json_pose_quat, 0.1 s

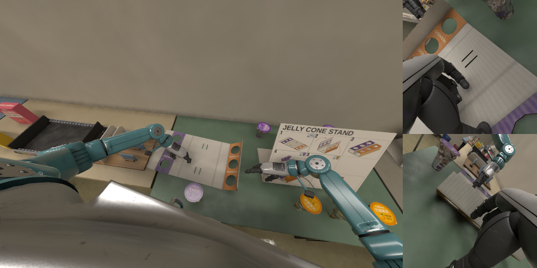R 393 -144 65, -2 26 -97, -5 96 26, 60, tips 15 -4 124, 15 98 125, 6 44 74. L 370 229 11, 1 -1 -100, -5 100 -1, 41, tips 15 -8 118, 15 -86 119, 6 -43 74. Base. Head 19 53. Camera 108 24 666, 56 20 -80, 33 -94 0
{"right": {"position": [0.393, -0.144, 0.065], "rotation": [0.005, 0.028, -0.991, -0.129], "gripper": 0.060, "thumb": [0.015, -0.004, 0.124], "index": [0.015, 0.098, 0.125], "middle": [0.006, 0.044, 0.074]}, "left": {"position": [0.370, 0.229, 0.011], "rotation": [0.007, -0.023, 1.000, -0.004], "gripper": 0.041, "thumb": [0.015, -0.008, 0.118], "index": [0.015, -0.086, 0.119], "middle": [0.006, -0.043, 0.074]}, "base": [0.000, 0.000, 0.000], "head": [0.338, 0.932]}

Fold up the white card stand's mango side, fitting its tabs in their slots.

{"right": {"position": [0.394, -0.144, 0.062], "rotation": [0.006, 0.028, -0.991, -0.129]}, "left": {"position": [0.368, 0.228, 0.003], "rotation": [0.005, -0.021, 1.000, 0.002], "gripper": 0.044, "thumb": [0.015, -0.008, 0.117], "index": [0.015, -0.091, 0.120]}}
